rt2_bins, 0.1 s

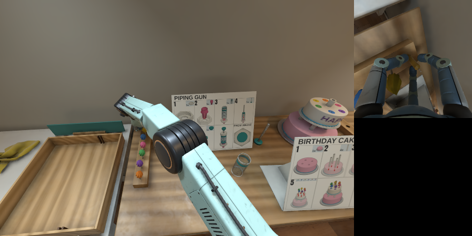R 654 322 862, 41 -16 -90, 55 -74 38, 24, tips 0 -20 147, 18 10 146, -18 10 146. Base. Head -6 42. Camera 60 202 1445, 73 -7 -67, -10 -100 0

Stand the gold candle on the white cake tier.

0 128 128 128 128 128 128 228 128 128 128 128 128 128 128 128 128 128 128 128 128 128
